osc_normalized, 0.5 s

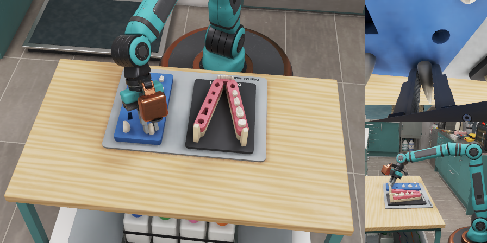R 799 -46 896, 36 32 -87, -66 75 0, 17. Camera 1652 317 1983, -62 -20 -76, -29 96 -1

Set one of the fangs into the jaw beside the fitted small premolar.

[-0.153, 0.132, 0.292, 0.002, 0.003, -0.055, 0.78]
